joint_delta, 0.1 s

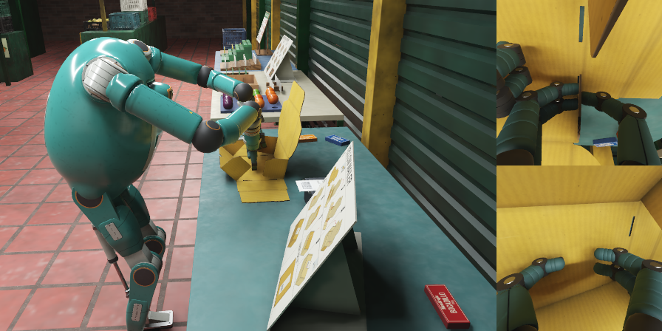R joints 68 29 -59 88 66 -74 -25, 475 26 794, 6 33 -94, -1 94 33, 38, tips 0 -28 130, 12 28 131, -12 27 131. L joints 69 45 -62 101 53 -82 -23, 519 128 816, 30 -1 -95, 0 100 0, 0, tips 0 9 128, 12 -6 132, -12 -6 129. Torso joints 464. Base. Camera 348 -1523 1410, 6 92 -37, 100 -7 -1

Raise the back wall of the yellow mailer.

R490503504495503517486504t500497502i500500500m500500500 L501487500462547494467500t500485490i500515489m500513492 T499 B500500500
